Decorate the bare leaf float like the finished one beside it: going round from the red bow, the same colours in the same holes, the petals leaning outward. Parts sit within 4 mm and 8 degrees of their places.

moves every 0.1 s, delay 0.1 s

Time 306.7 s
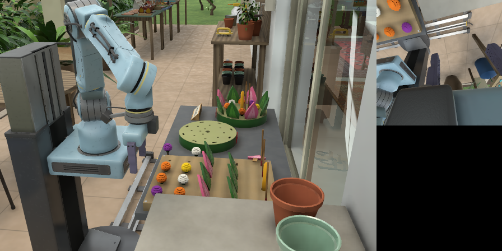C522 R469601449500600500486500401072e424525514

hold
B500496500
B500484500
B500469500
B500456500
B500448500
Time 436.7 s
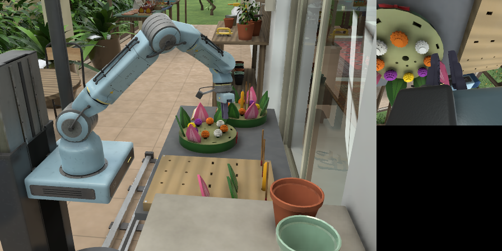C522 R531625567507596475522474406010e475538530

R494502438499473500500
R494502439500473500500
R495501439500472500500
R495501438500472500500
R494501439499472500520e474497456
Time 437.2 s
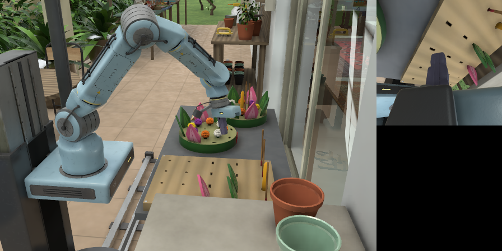C522 R528626533519596481566473430000e462530506

R494501440499472500500
R494502439500473500500
R494502441500473499500
R495504452500478499500
R497507469500486500500
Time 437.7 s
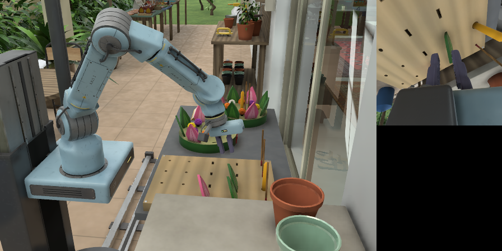C522 R525627500527596493592472473020e448531482

R499508486500493500500e496510483
R500504495
hold
hold
hold
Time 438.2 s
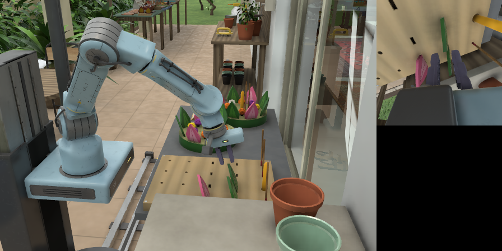C522 R524630491528596496595472486020e445535474

R504509501500499501500
R508518502499499501500
R510521501
R509517499
R509515498
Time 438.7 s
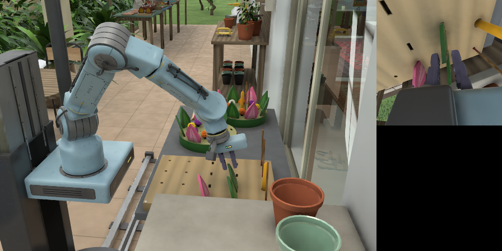C522 R527636491527596496595473487020e450538473

R509512499
R506507500
hold
hold
R500499500500500500488
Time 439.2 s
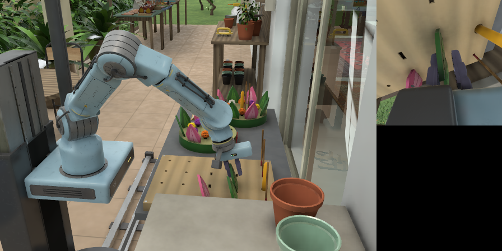C522 R531641491527596496595473487020e455542473

hold
hold
hold
R500499500
R500491500
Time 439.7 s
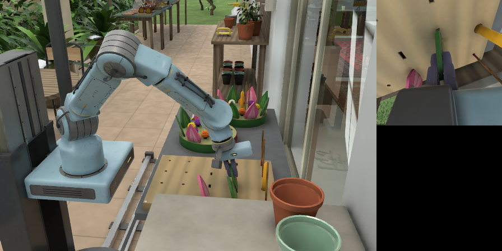C522 R531641491527596496595473487007e455542473

R500483500
R500481500
R500483500
R500489500
hold
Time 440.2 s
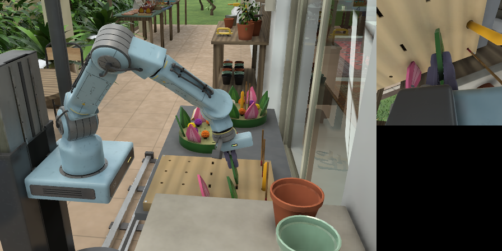C522 R531632491527596496595473487007e451539474

hold
hold
R499495508500494500500
R498491519500486500500
R497492536500473500500e499503495
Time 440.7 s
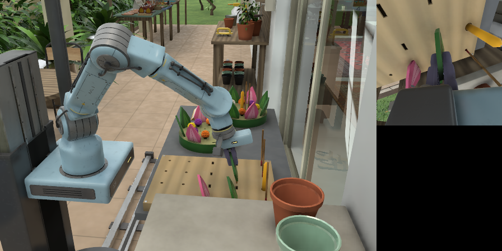C522 R530631493527596498596473493007e450538474

R495495551500462500500e504509492
R494497558500456500500
R493497561500454500500
R493498561500454500500
R493497561501454500500
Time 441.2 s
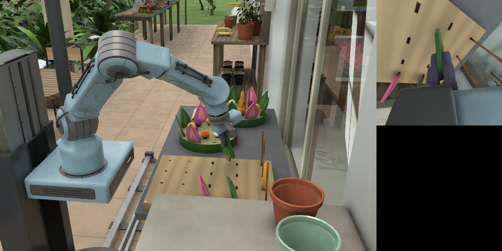C522 R527629522521596516575473561007e454542472

R493497560501454501500e531522507
R493498559500454501500e535523513
R492498557500456500500e535520520
R492498553500459500500e532517525
R495503536500471500500
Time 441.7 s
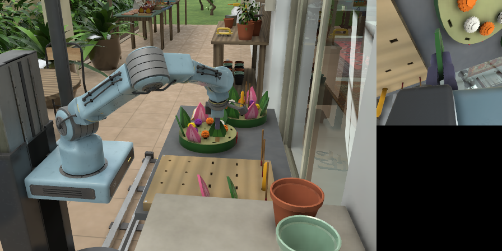C522 R523627554501596527503473596006e471553478

R498508520500484500500
R499506508500493500500
hold
hold
hold
hold
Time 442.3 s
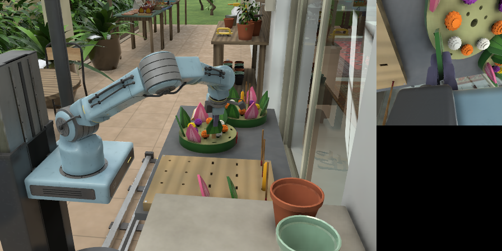C522 R522629563495596526481473594006e478557485

R501505499500501500500
R502511498
R502513499
R501513500
R500514500
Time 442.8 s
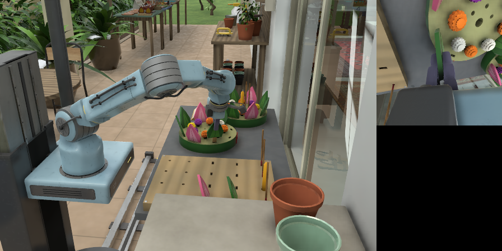C522 R522634562495596526482473595006e480559485

R500514500
R500509500
hold
hold
hold
R500500500500500500514
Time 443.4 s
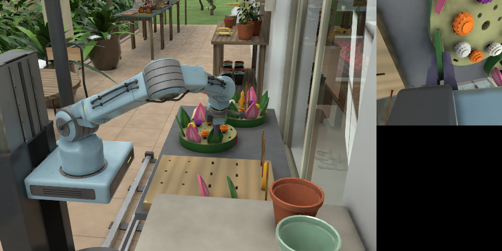C522 R522638562495596526482474595006e481562485

hold
hold
hold
R500500498
R501499496
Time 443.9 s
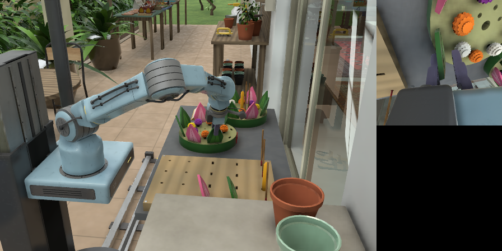C522 R522638562495596526482474595020e481562485

R501499496
hold
hold
hold
R501486495
R501473489500501500500
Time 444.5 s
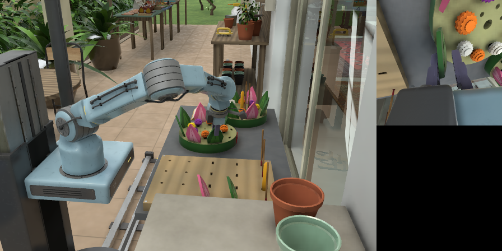C522 R523638561495596526482474595020e481562484

R498469482500507500500e481483488
R496473473500514500480e474482482
R490483456500527500500e461478472
R484496442500539500500e451477468
R482502435501544500500
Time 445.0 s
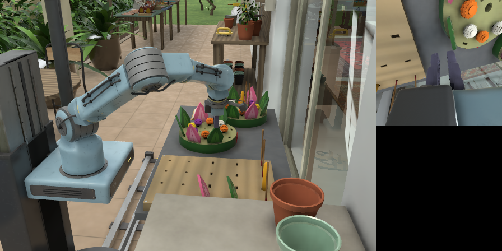C522 R521625547501596526504474596007e467552475

R483502436501544500500
R482502436500544500500
R482502435500544500520
R481503433500545500500
R481503434500544500500e462481505
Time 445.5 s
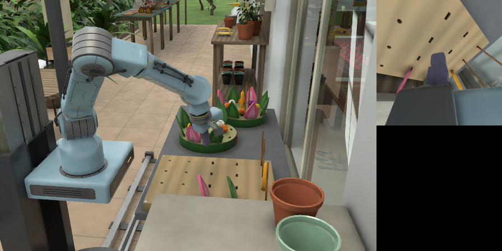C522 R511626511521596517575473561000e438538466

R482502435500544500500
R483502440500540500500
R487506456500530500500
R493509474500518500500
R498507489
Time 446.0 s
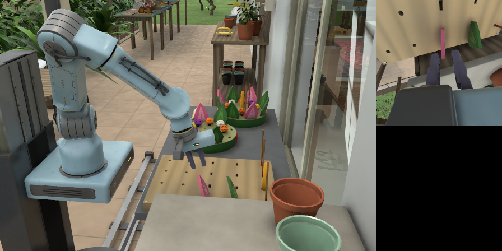C522 R502628479528596499596472493020e423530470

R499502497499502500500
R500500500
hold
hold
hold
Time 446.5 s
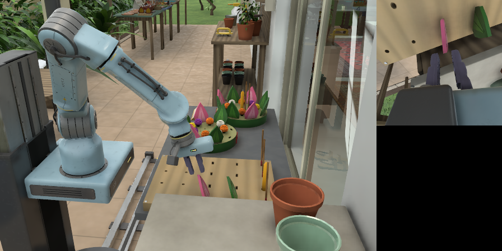C522 R501629476528596496595472486020e423529470

R503510499500499501500
R507519498
R510521498
R509517499
R509515499
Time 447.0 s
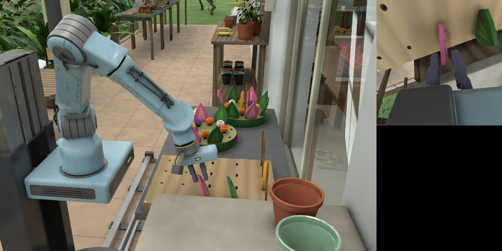C522 R504637475527596496595473487020e429533468

R509512499
R506507499
hold
hold
R500500500500500500488
hold
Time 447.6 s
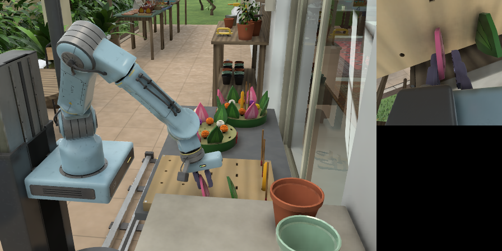C522 R507641475527596496595473487020e434536466

hold
hold
R500498500
R500491500
R500484500
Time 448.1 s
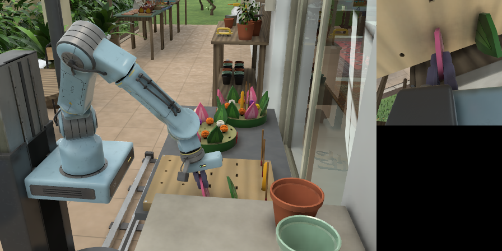C522 R507641475527596496595473487007e434536466

R500481500e488495501
R500482500
R500490500
R500497500
hold
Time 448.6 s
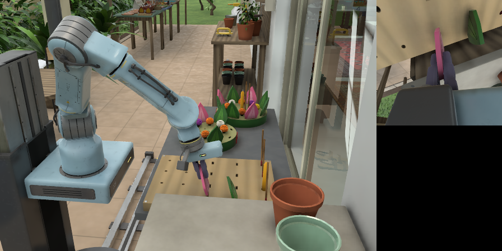C522 R507632475527596496595473487007e429533467

hold
hold
R504498509500510500500
R508496519500521500500
R511494528500529500500
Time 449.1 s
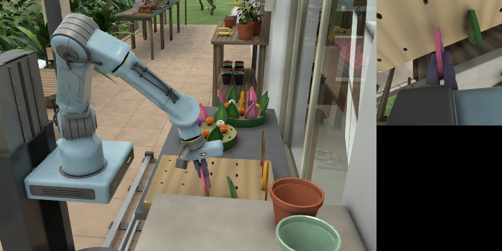C522 R508632477526596494593473477007e431532469

R510494530500533500500
R512493534500536500500e526490537
R514492537500540500500e527495534
R514491539500544501500e528498534
R514491543500546500500e530502533
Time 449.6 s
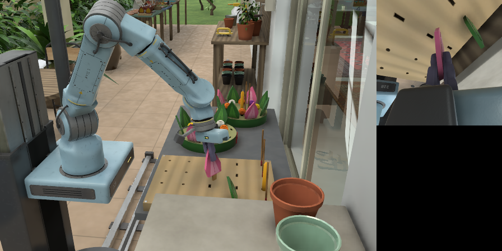C522 R515628495516596479558473423007e444526489

R514491544500547500500
R515491544500548500500
R515491546500548500500
R515492546500548500500
R515491546500548500500e527515522
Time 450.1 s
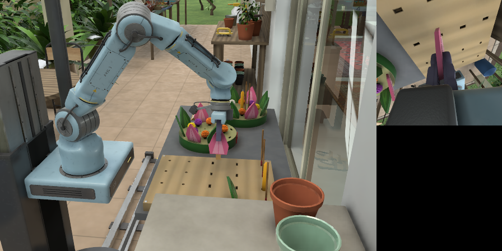C522 R523623520494596474475473407007e460528507

R515491546501547500500
R515491547501548500500
R516492547500548500500
R516492547500547500500
R516491547500547500500e515514520
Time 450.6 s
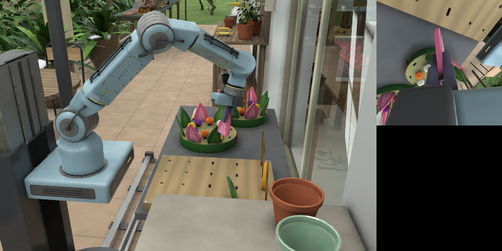C522 R531618547476596489411474463006e473536520

R516492546500547499500e513513518
R516496544500545499500
R515500540500540500500
R512508529500529500500
R508516518501520499500
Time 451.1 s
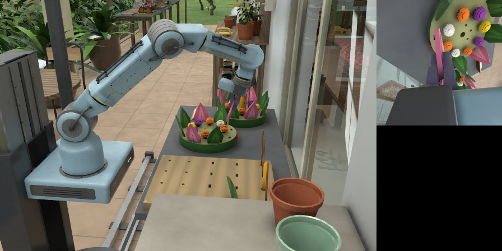C522 R539615571475596509412473539006e480543532

R504521510501512499500
R503525506500507499500
R502527503
R500522501500501500500
R499512500
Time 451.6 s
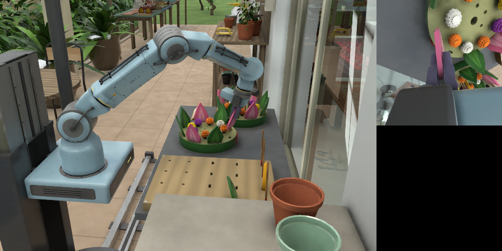C522 R541628575478597513420474554006e484548535

hold
hold
hold
R501504500501500499500
R501509501
R501512501e505506496
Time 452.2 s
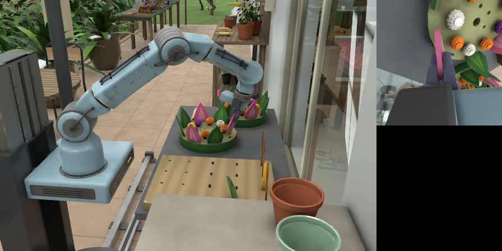C522 R541630575478597514420474554006e485549535

R500512501
R500513499
R500513500
R500508500
hold
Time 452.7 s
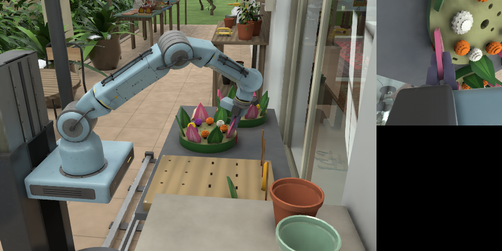C522 R542637575479597514420474554006e487552534

hold
hold
R500500500500500500514
hold
hold
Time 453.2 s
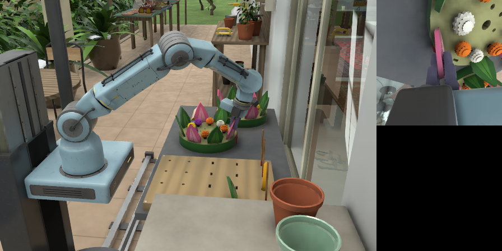C522 R541638575479597514420474554012e487553534

hold
R501500499
R502500498
R504500497
hold
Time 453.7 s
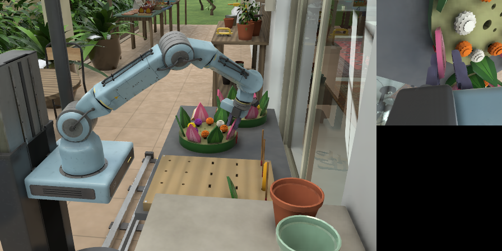C522 R542638575479597514420474554020e488553534

hold
hold
R503487498
R507473494500499500500
R506467489500494500500
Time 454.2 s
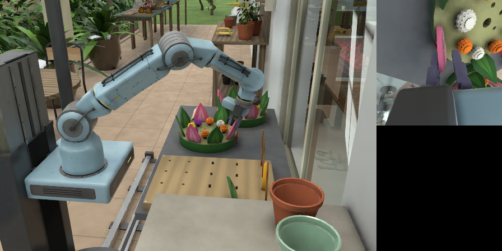C522 R544634574478597514420474554020e487553534

R502471483500487500500
R496483471500473500500
R491495458500459500500
R488502452500453500500e494493476
R487502451499451500500e491491475
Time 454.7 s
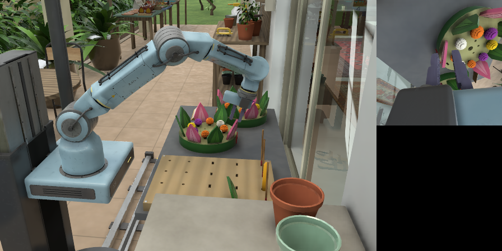C522 R542624558475597503404475510020e484548529

R488502450499450500500e488488477
R488502451499450501480e486486478
R488502450499450501500e483484477
R489501451499449500500e480483475
R490501452499450500500
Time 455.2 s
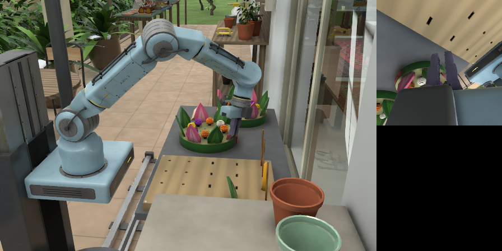C522 R536625531483597480436474428003e477541515

R490502452499450500500
R490501453500451500500
R489501453500450500500e471488468
R490501454499450500500e470491466
R490501455499451500520e469493465
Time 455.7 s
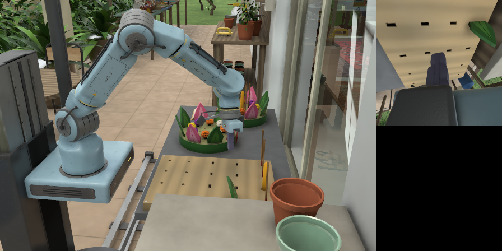C522 R530626504506596474522474406000e463533499

R490501458500455500500e470496465
R491501461500459499500e472501465
R492501465500461499500e473506464
R492501467499463499500e474510463
R492501468499465500500e475515460
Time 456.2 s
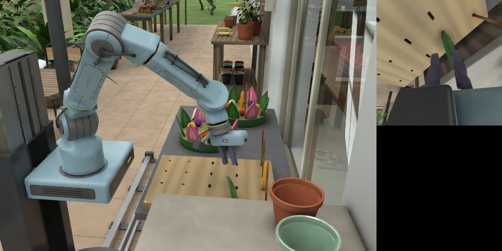C522 R525627483524596487583472451020e447532480

R493505474500472500500e480518463
R495509482500481500500e488516473
R498508492500489500500
hold
hold
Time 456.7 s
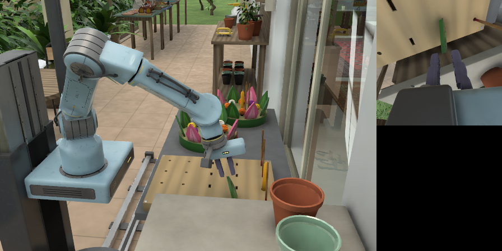C522 R523630473527596497595472487020e438540464

hold
R503509500
R505518500
R508521500
R509517500
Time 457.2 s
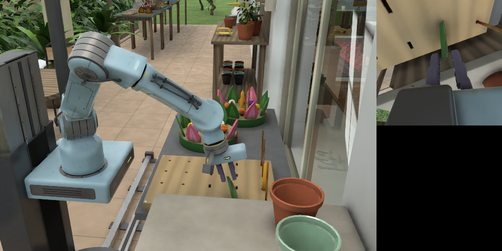C522 R524635473527596497595472487020e441542463

R510514499
R509512498
R505507499
R502502500
hold
